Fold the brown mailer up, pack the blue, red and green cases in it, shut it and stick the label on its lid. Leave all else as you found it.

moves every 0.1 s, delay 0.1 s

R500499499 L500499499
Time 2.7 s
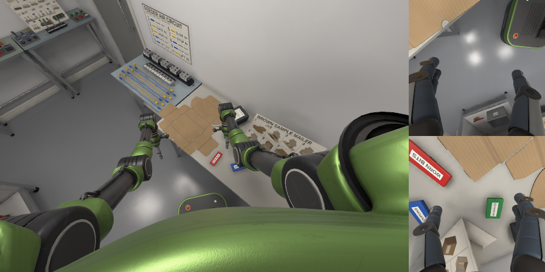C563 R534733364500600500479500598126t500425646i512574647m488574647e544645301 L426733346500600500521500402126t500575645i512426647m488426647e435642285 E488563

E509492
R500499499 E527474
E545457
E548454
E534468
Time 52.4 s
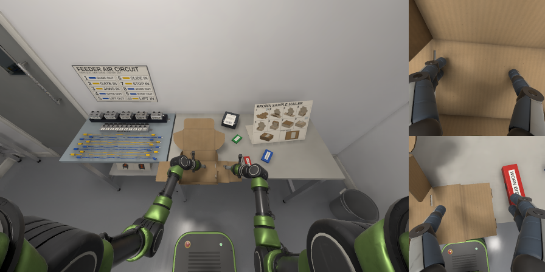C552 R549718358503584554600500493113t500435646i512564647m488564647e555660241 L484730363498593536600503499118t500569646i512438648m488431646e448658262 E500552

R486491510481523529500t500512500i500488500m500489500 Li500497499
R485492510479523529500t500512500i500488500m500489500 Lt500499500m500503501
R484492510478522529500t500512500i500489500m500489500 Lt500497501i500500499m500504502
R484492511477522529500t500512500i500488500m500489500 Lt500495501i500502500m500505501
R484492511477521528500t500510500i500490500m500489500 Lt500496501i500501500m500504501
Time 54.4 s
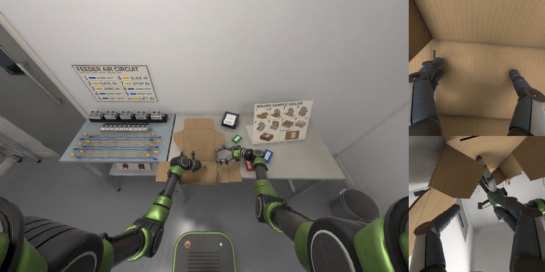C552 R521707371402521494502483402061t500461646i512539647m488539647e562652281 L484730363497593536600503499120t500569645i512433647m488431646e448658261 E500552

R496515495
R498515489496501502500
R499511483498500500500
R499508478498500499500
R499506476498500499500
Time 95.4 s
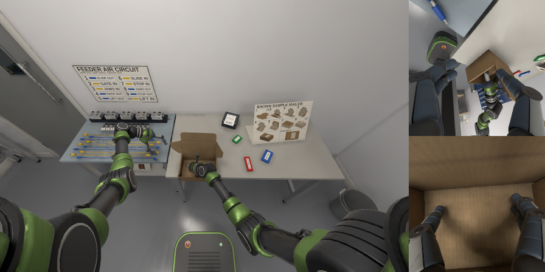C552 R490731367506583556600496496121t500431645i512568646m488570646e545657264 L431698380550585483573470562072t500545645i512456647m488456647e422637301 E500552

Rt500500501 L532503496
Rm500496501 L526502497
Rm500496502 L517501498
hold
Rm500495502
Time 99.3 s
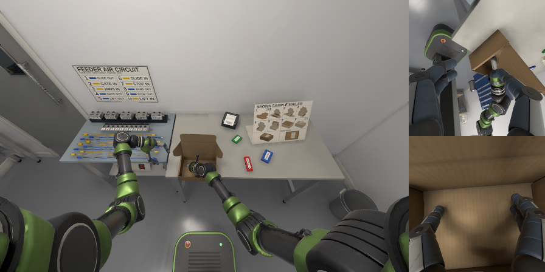C552 R490731367506583556600495495122t500430645i512568646m488569646e544657265 L437695362550585484572470563072t500545646i512456647m488456647e430652281 E500552

Rt500504502m500486503
hold
hold
R504504500499502501500
R506496504501504502500
R507495514502506503500t500505502m500486504
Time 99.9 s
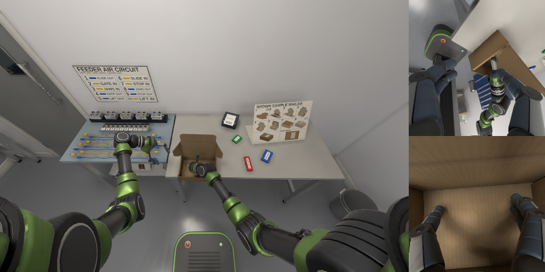C552 R490731367506583555600495495122t500430645i512568646m488568646e544657264 L437695363550585484572470563072t500545646i512456647m488456647e430651281 E500552

R507497524503506505500t500504501
R505499532t500499499
R503501537502501503500t500497499m500495501
R502502540501499502500t500497499m500497501 L501500499
R502502541m500499500
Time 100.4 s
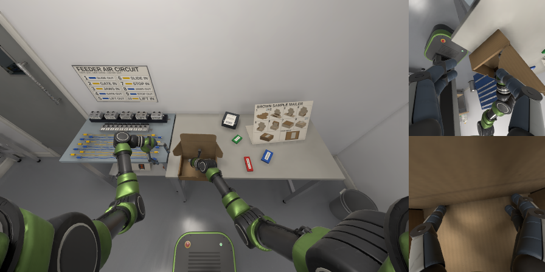C552 R492729376507582557599499489115t500433646i512568646m488560649e543656269 L437695362550585484572470563072t500545646i512456647m488456647e430652280 E500552

R502502536500498501500m500499500
R502501530500498501500m500499500
R502501518m500500501
R502500509m500501500
R502500502500499502500
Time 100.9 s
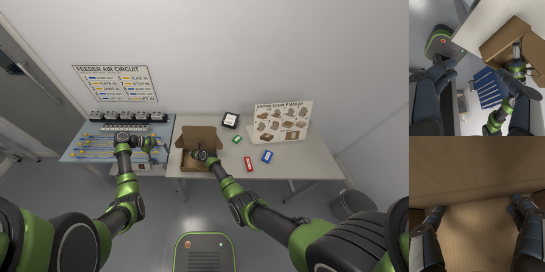C552 R492730390507582557600498491118t500431646i512569646m488564648e538650283 L437695362550585484572470563072t500545646i512456647m488456647e430651280 E500552

Rm500501500
Rm500502500
Ri500499501m500502500
R501494493t500507500i500490501m500494499
R501481483t500511500i500487501m500491499
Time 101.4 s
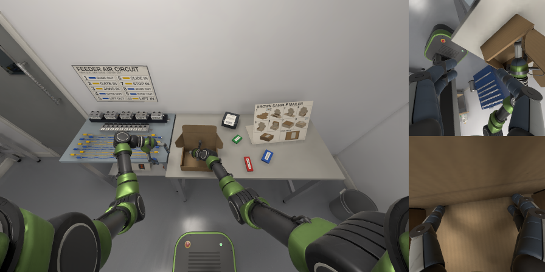C552 R492729390506582558600499491119t500431646i512569646m488566648e538649284 L437695362550585484572470563072t500545646i512456647m488456647e430652280 E500552

R500464475t500511500i500489500m500491499
R500447473t500510499i500490499m500490499
R510443473499500500500t500510500i500490500m500489500
R525451474495501500500t500511500i500489500m500488500
R544466476491501499500t500501500i500499500m500499500
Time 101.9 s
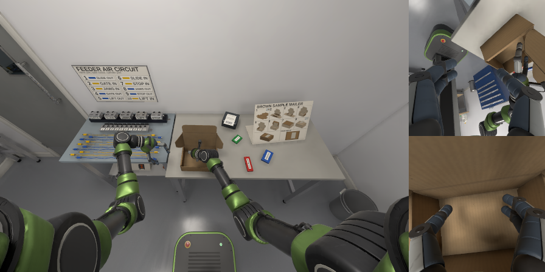C552 R492715382504582557600500492088t500447646i512552647m488551647e543655271 L437695362550585484572470563072t500545646i512456647m488456647e430652279 E500552

R561481479488501499500t500509500i500493500m500494500
R571492482486500499500t500503500i500497500m500497500
R577498484486498499500t500504500i500495500m500495500
R578502487486497499500t500506500i500495500m500495500
R579506490487495499500t500518498i500487499m500487499
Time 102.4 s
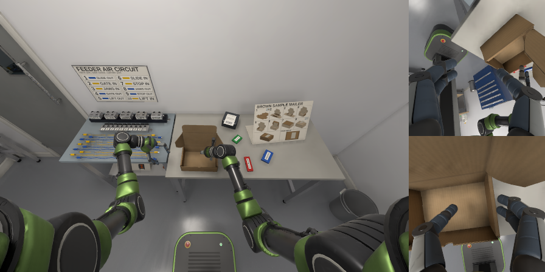C552 R515707374505589544600498492071t500455646i512544647m488543647e550658263 L437695362550585484572470563072t500545646i512456647m488456647e430651280 E500552

R579509492487494500500t500504500i500497500m500497500
R579513494489493501500t500496500i500502500m500503500
R578517496490493502500
R578520498491494502500
R576522499491495502500t500498500
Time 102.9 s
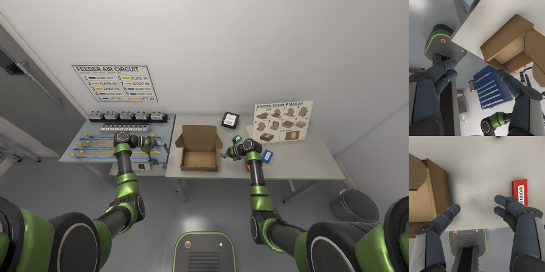C552 R546711370501596530600498501063t500460646i512540647m488540647e557657267 L437695362550585484572470563072t500545646i512456647m488456647e430651280 E500552

R575524499491497501500
R562520499492499500500
R539512499
R518505499
R505501498499500499500
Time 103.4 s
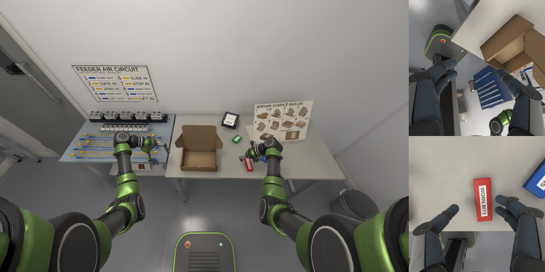C552 R573720370498598519600501506066t500458646i512541647m488541647e566652278 L437695362549585484572470563072t500545646i512456647m488456647e430651279 E500552

hold
hold
hold
hold
hold
R501499498
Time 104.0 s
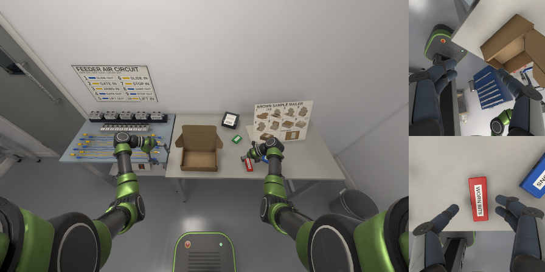C552 R574720370499598518600500506066t500458646i512541647m488541647e567652279 L437695362549585484572470563072t500545646i512456647m488456647e430651279 E500552

hold
hold
R500499499
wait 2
R502509498
R504518497
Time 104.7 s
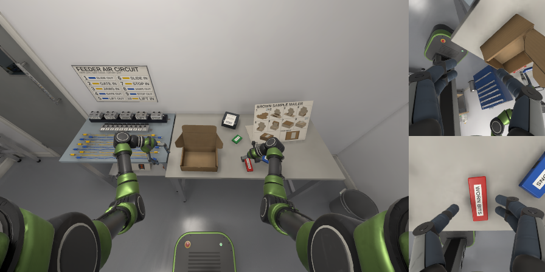C552 R575720369499598518600500506066t500458646i512541647m488541647e567652279 L437695362550585484572470563072t500545646i512456647m488456647e430651279 E500552

R504523496
R503522497
R501520498
R500517499
R500511499
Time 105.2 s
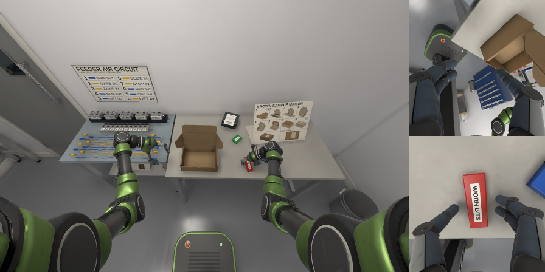C552 R576729369499598517600500506066t500458646i512541647m488541647e567652280 L437695362549585484572470563072t500545646i512456647m488456647e430651279 E500552

hold
hold
hold
hold
Rt500505500i500495500m500495500
hold
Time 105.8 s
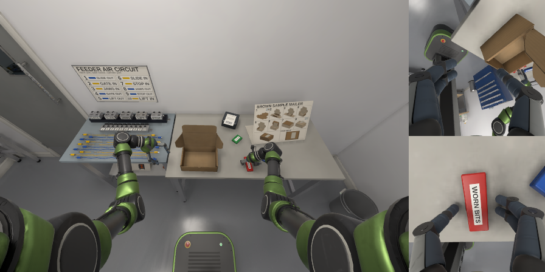C552 R576731369500598518600499506065t500459646i512540647m488541646e568651281 L437695362550585484572470563072t500545646i512456647m488456647e430651280 E500552

Rt500505500i500495500
Rt500505500i500495500m500495501
Rt500505500i500495500
Rt500505500i500495500m500500501
Rt500505500i500495500
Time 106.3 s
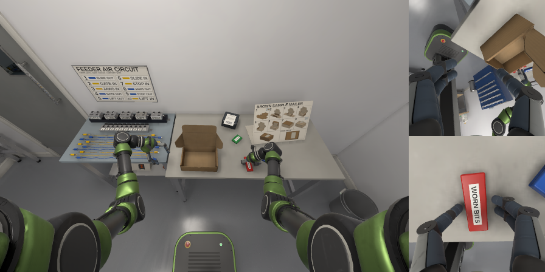C552 R576731369500598518600499506054t500466646i512533647m488540647e568651281 L437695362550585484572470563072t500545646i512456647m488456647e430651280 E500552

Rt500505500i500495500
Rt500506500i500495500
Rt500506500i500495500
Rt500506500i500495500
Rt500503499i500498499m500498500
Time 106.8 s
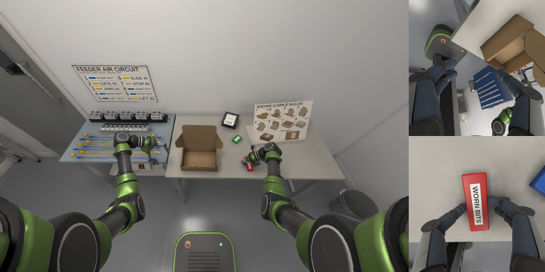C552 R576731369500598518600499506044t500473646i512528647m488540647e568651281 L437695362550585484572470563072t500545646i512456647m488456647e430651280 E500552

Rt500508497i500493498m500493499
Rt500513495i500488496m500488498
Rt500514495i500486496m500487498
Rt500514496i500484496
Ri500481495m500498500
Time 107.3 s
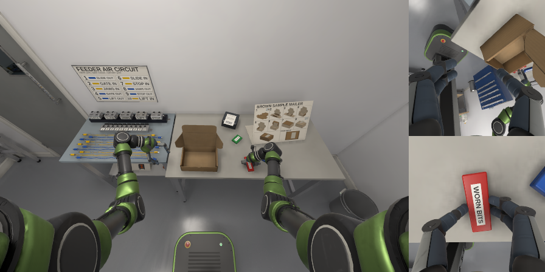C552 R576731369500598518600499506036t500477644i512528646m488531645e568651281 L437695362549585484572470563072t500545646i512456647m488456647e430651279 E500552

hold
Rt500513496m500498501
R500501499
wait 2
R500483499
R496465498
R478455497502500500500t500511497i500483496m500499500
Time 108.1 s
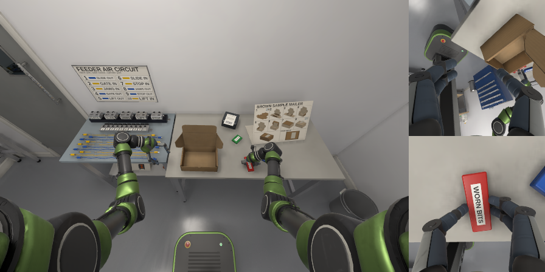C552 R576731369499598517600500506036t500477644i512528647m488531646e568651281 L437695362550585484572470563072t500545646i512456647m488456647e430651280 E500552

R456458493t500509498i500484496m500501500
R437466489t500511497i500482496m500499500
R428471488501499499500t500513496i500481495m500498499
R424475489i500482495m500493498
R423478490500501500500m500494499
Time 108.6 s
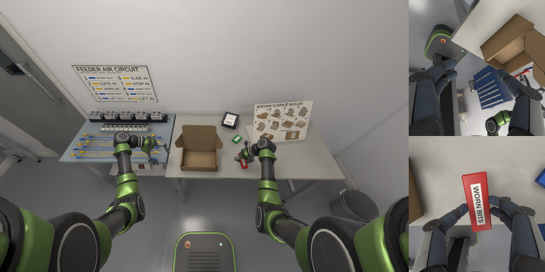C552 R556714366500598519600498506036t500477645i512528647m488531646e559656270 L437695362550585484572470563072t500545646i512456647m488456647e430652280 E500552

R422481492499502501500
R422484495499503502500
R422488502499504502500
R422493509499505502500
R424498520500505502500
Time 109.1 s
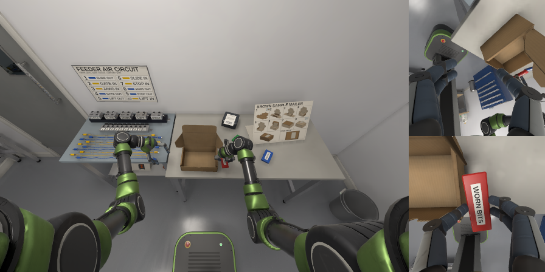C552 R527708364501598518600499503035t500477645i512528647m488530646e553657269 L437695362549585484572470563072t500545646i512456647m488456647e430651280 E500552

R430505528500504502500
R447521526
R467537519
R485550509501501500500
R496553503
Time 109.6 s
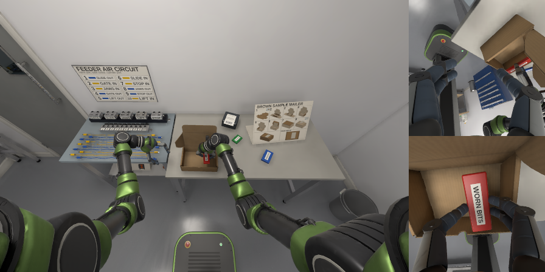C552 R501715374500599517600500498035t500477645i512528647m488530646e544651282 L438695362550585484572470563072t500545646i512456647m488456647e430652279 E500552

R501545500
R502534499
R502519499
hold
R502503499
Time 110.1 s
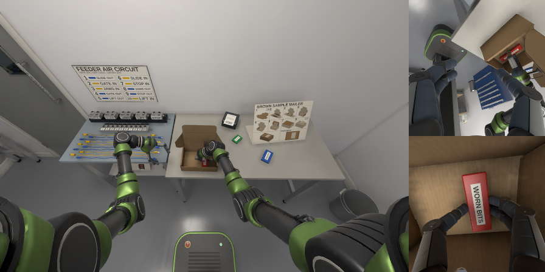C552 R500730374501598518600500497035t500477645i512528647m488530646e542649285 L437695362550585484572470563072t500545646i512456647m488456647e430652279 E500552

hold
hold
hold
Rt500506498i500491498m500498500
Rt500501500i500500501m500500501
Rt500499500i500502500m500502500
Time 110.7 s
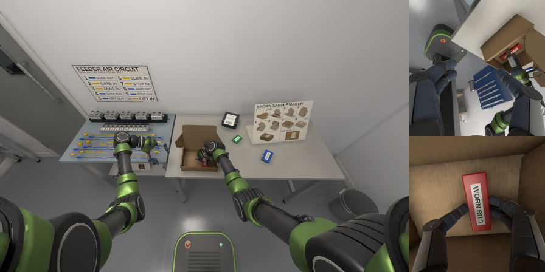C552 R500730375501598518600499497036t500476645i512528647m488530646e542649285 L437695362550585484572470563072t500545646i512456647m488456647e430651280 E500552

Rt500498500i500503500m500503500
Rt500497500i500504500m500505500
Rt500490500i500506500m500509501
Rt500490500i500504500m500510501
Rt500493500m500511501
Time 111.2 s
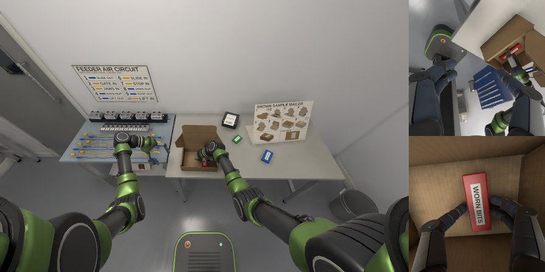C552 R500730375501598518600500497047t500469645i512534647m488533645e542649285 L437695362550585484572470563072t500545646i512456647m488456647e430652279 E500552

Rm500510501
Rm500509501
Rm500508501
Rm500507501
Rm500506501
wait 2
R501477498t500490500i500510499m500515500 L494497500501499499500
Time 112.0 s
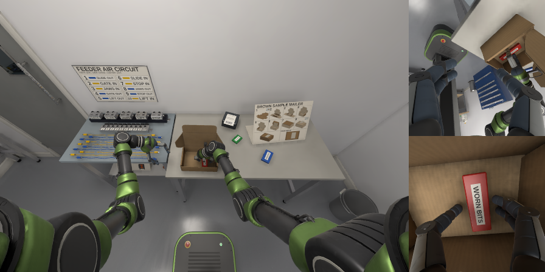C552 R500730375501598518600499497057t500465645i512535647m488542646e542649285 L437695362550585484572470563072t500545646i512456647m488456647e430652280 E500552

R502452498t500488501i500511500m500518500 L488495501502498498500
R507433496501500502500m500508500 L488494501
R516431490501502503500t500495500m500496500 L492496500501498499500
R536443482503505505500m500490500
R555458476505508506500 L500499499
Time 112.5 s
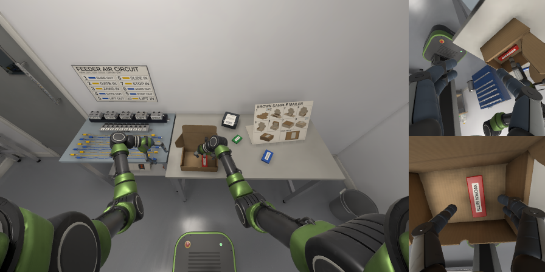C552 R501713374499598519600501497080t500453646i512545647m488554647e545652279 L434694362552585486570468564072t500545646i512456647m488456647e429651279 E500552

R571475476505512505500
R579487481505515503500
R582497491504518500500
R581506501502520499500
R577514515500522499500
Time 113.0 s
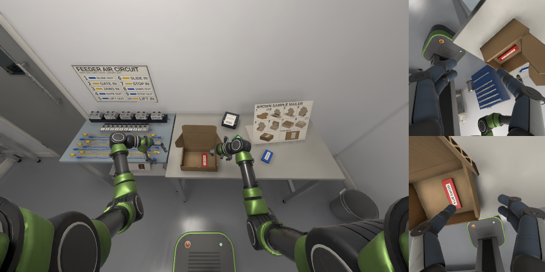C552 R531702367498596527597508478077t500453646i512546647m488547647e555658262 L434694362552585486570468564072t500545646i512456647m488456647e428651280 E500552

R570522528498524500500
R555528545496524500500
R539532558494525500500
R518533566493524498500
R502531567492522497500
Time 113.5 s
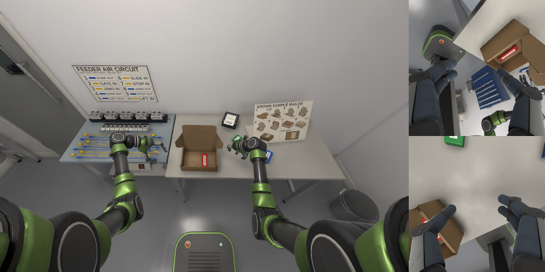C552 R554711379505597522587507450077t500453646i512546647m488547647e558656272 L434694363552585486570468564072t500545646i512456647m488456647e428651280 E500552

R494521551494516496500
R494510529
hold
hold
hold
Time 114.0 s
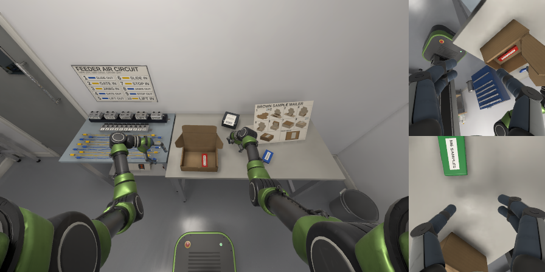C552 R554720397512599512574499433077t500453646i512546647m488547647e557645294 L434694362552585486570468564072t500545646i512456647m488456647e429651279 E500552

hold
hold
hold
L500499499
L500498498
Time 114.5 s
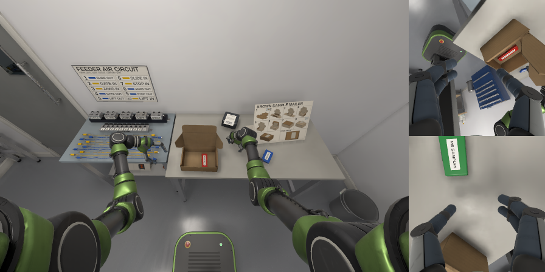C552 R554720398512598513574499433077t500453646i512546647m488547647e557645294 L434694362552585486570468564072t500545646i512456647m488456647e428651279 E500552

R500499498
hold
hold
hold
B502499500
B510497500
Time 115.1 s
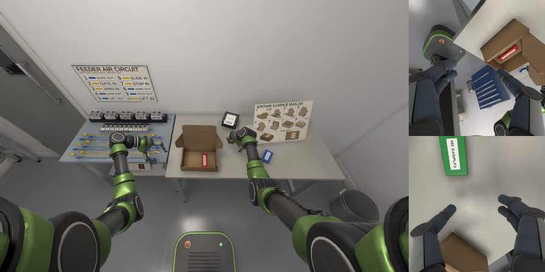C552 R554720398512598513574499433077t500453646i512546647m488547647e557645294 L434694362552585486570468564072t500545646i512456647m488456647e429651280 E500552

B523494500
B534491500
B540489500
B540489500
B534490500
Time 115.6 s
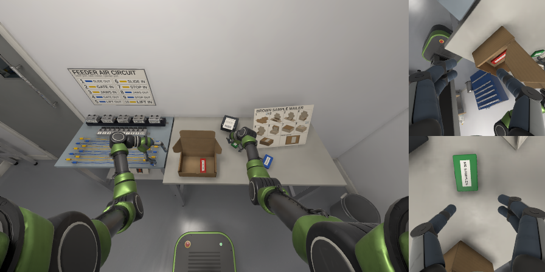C552 R554720398512598512574499433077t500453646i512546647m488547647e558645297 L434694363552585486570468564071t500545646i512456647m488456647e429651282 E500552

B523493500
B510497500
hold
hold
hold
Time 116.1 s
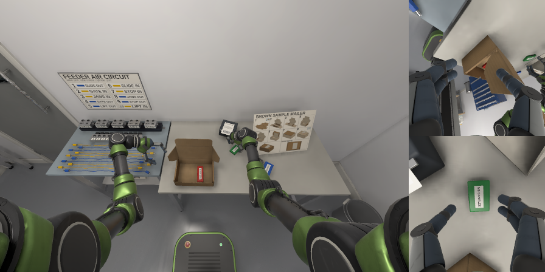C552 R554719397512598513574499433077t500453646i512546647m488547647e557646293 L433693361551585487570468564071t500545646i512456647m488456647e428652278 E500552

hold
hold
hold
hold
hold
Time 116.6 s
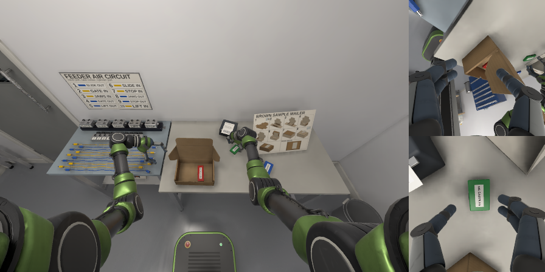C552 R554720397512598512574499433077t500453646i512546647m488547647e557645293 L433694362551585486570468564071t500545646i512456647m488456647e428651278 E500552

hold
hold
hold
hold
R508500503500503500500
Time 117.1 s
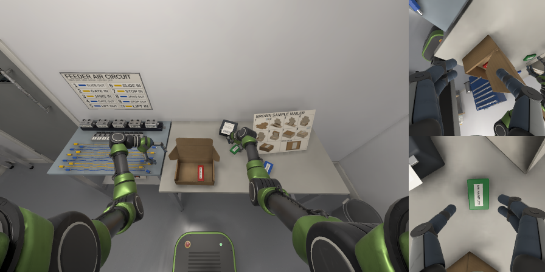C552 R554720398512598513574499433077t500453646i512546647m488547647e557645294 L434694362552585486570468564071t500545646i512456647m488456647e428651279 E500552

R514499505500505501500
R514499505
hold
R504499501501501500500
R501499499
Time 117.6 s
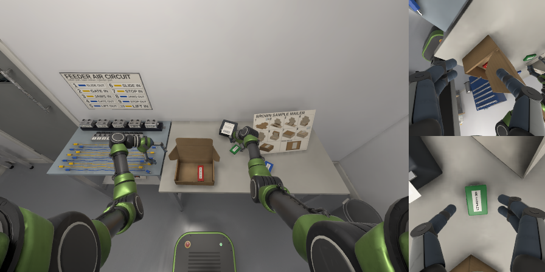C552 R557720399512599512571500430077t500453646i512546647m488547647e558644296 L434693362552585486570468564071t500545646i512456647m488456647e428651279 E500552

hold
hold
hold
hold
R498513499
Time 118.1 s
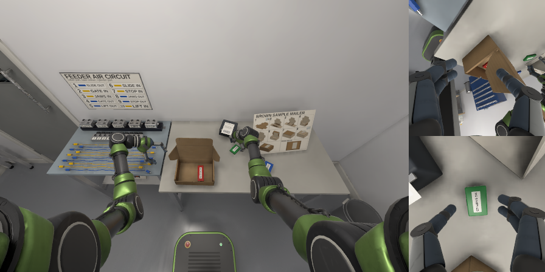C552 R558720399512598513571500430077t500453646i512546647m488547647e558644296 L434693362552585486570468564071t500545646i512456647m488456647e428651279 E500552

R497525498
R497532498
R499529498
R500518499
R500509498
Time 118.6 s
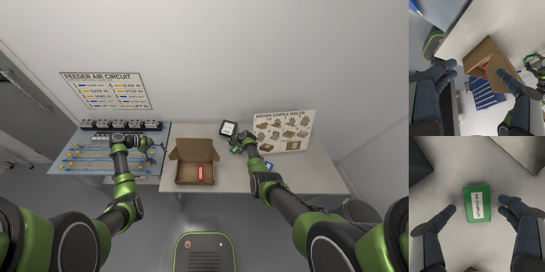C552 R557730399512598512571500430077t500453646i512546647m488547647e558641299 L434694362552585486570468564071t500545646i512456647m488456647e428651279 E500552

hold
Rm500499500
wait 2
Rt500505500i500496500m500495500
hold
Rt500505500i500496500
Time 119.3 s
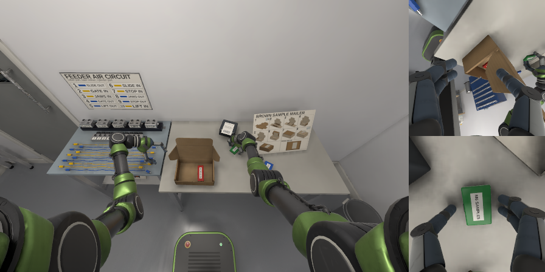C552 R557731399512598512571500430075t500453646i512545647m488546647e558640301 L434694362552585486570468564071t500545646i512456647m488456647e428651279 E500552

Rt500505500i500495500m500495500
Rt500505500m500495500
Rt500505500i500495500m500495500
Rt500505500i500495500m500495501
Rt500505500i500495500m500495501
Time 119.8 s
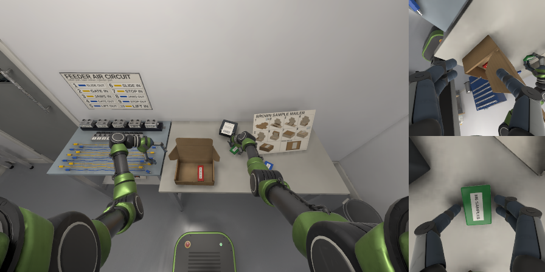C552 R557731399512598512571500430061t500462646i512538647m488542646e558640301 L434693362552585486570468564071t500545646i512456647m488456647e428651279 E500552

Rt500505500i500495499m500495500
Rt500505500i500494500
Rt500505500i500495500m500495500
Rt500505500i500499500m500495500
Rt500500499m500495500
Ri500500499m500495500
Rt500499500m500495500
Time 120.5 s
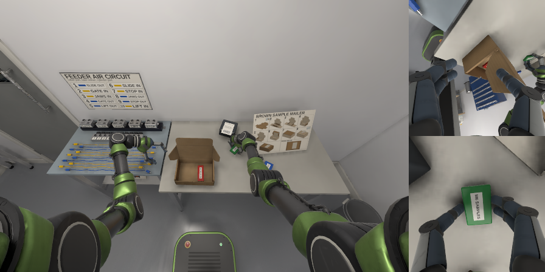C552 R557731399512598512571500430050t500467645i512533646m488536646e558640301 L434693362552585486570468564071t500545646i512456647m488456647e428651279 E500552

hold
Rm500495500
Rm500495500
R500497499m500495500
R500481499m500495500
R500462495500499501500t500503499i500499500m500499500
R499450478500494502500t500510497i500494499m500496499
R497449455500489503500t500515496i500490498m500491498
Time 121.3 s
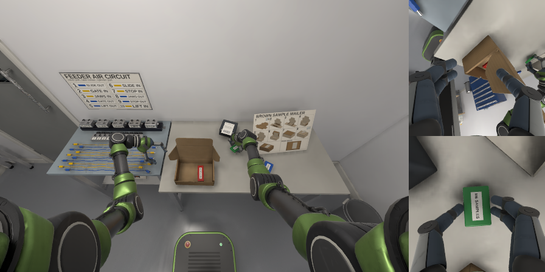C552 R556722397511599513572501431045t500470645i512532646m488531646e558645294 L434694362552585486570468564071t500545646i512456647m488456647e428651279 E500552

R493456437500484502500t500515496i500488498m500488498
R489462427499481502500t500512497i500490498m500489498
R484468424499479501500t500496503i500501502m500500501
R479473423499478501500t500496504i500500502m500499502
R472477424499476500500t500498504i500500502m500499502
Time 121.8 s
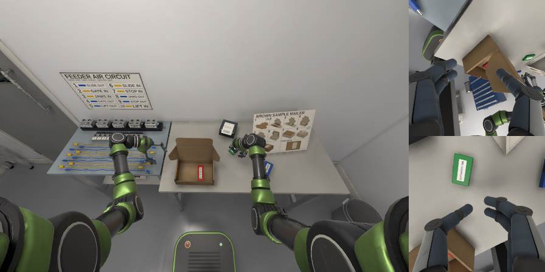C552 R552707374506599515586503449023t500482643i512522645m488521645e558655273 L433693362552585486570468564071t500545646i512456647m488456647e428651280 E500552

R465482427499473500500i500497501
R453487434500468499500t500504500i500496500m500496500
R442493444501465500500t500505500i500495500m500495500
R431500461502463500500t500505500i500495500m500495500
R424505478503463501500t500505500i500496500m500495500
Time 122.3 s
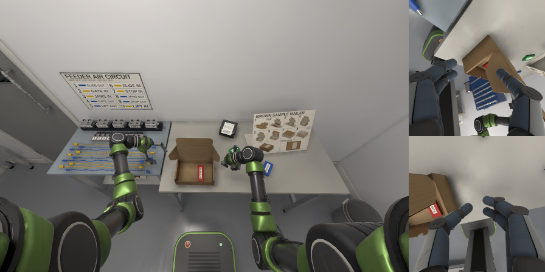C552 R535701347501598517599502488016t500485646i512518646m488517647e555660251 L434693362552585486570468564071t500545646i512456647m488456647e428651280 E500552

R420508493503466501500t500505500i500495500m500495500
R418509504502470502500t500505500i500495500m500495500
R417510510501475501500t500505500i500495500m500495500
R417510513500478500500t500505500i500495500m500495500
R416509513499481499500i500495500m500495500
